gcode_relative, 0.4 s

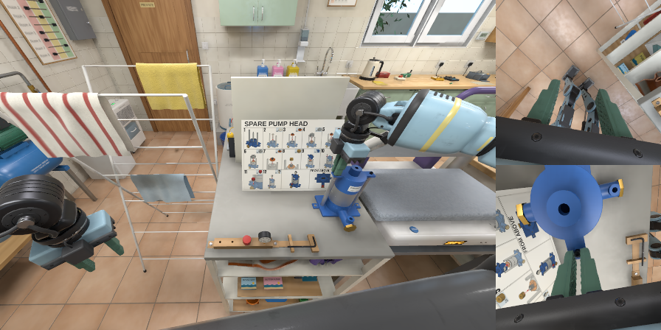R 471 -362 196, 0 0 -100, -99 11 0, 8. L 319 297 141, 1 -1 -100, 48 -88 1, 48. Base. Head -8 40. Camera 104 -13 566, 76 -11 -64, -15 -99 0

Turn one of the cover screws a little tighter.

T1 G91 G1 X0.0 Y0.0 Z0.0 A0.0 B0.0 C0.0 S21.6
